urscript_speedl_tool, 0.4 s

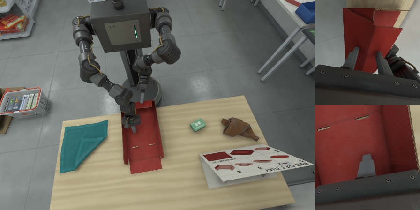R -177 977 304, 7 90 -42, -99 0 -16, 0. L -129 911 497, -13 57 -81, 9 -81 -58, 45. Base. Camera 995, -2 89 45, 100 2 0

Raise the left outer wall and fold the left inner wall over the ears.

speedl(in_tool([0.039, 0.001, 0.018, 0.00, 0.00, 0.00]), a=5) # right
rq_move(255) # right
speedl(in_tool([0.012, 0.025, 0.033, 0.00, 0.00, 0.00]), a=5) # left
rq_move(153) # left
set_base([0.000, 0.000, 0.000])
